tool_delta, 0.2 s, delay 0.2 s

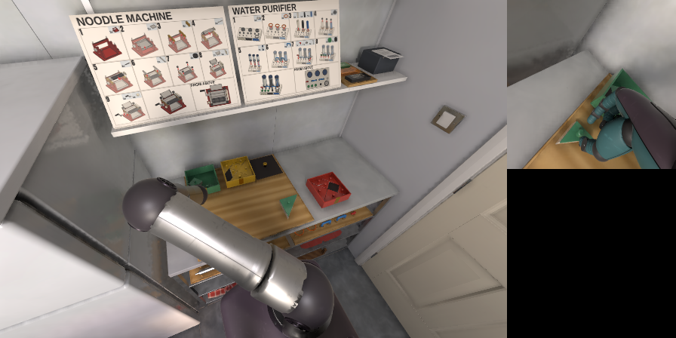R -282 808 503, 0 100 0, -57 0 82, 11, tips 15 28 125, 15 66 126, 6 43 74, -10 40 66, -21 39 59. Base. Camera 1698, 0 74 68, 100 0 0

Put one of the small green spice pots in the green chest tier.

R501501515500501499494t500505500i500496500m500500499r500500500l500500500 B500500500
